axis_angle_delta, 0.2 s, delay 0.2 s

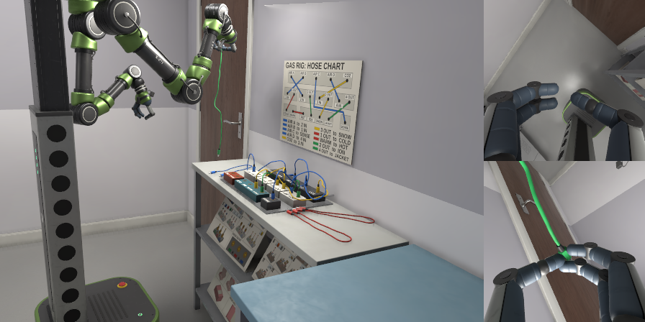R 623 6 1412, 27 84 -48, -80 47 37, 0, tips 0 -9 127, 12 12 132, -12 -1 129. L 358 341 1058, 11 33 -94, 48 -84 -24, 16, tips 0 17 130, 12 -16 131, -12 -16 130. Base. Camera -301 -1566 1334, 54 80 -24, 83 -55 3

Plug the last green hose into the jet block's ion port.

right position: 0.8 4.3 0.0; rotation: -0.71 0.08 -0.70 0.7; thumb: 0.0 0.4 -0.2; index: 0.0 -0.8 -0.4; middle: 0.0 -0.2 -0.1
left position: 0.0 0.0 0.0; gripper: 1.6; thumb: 0.0 0.0 0.0; index: 0.0 0.1 0.0; middle: 0.0 0.1 0.0
base: 0.0 0.0 0.0
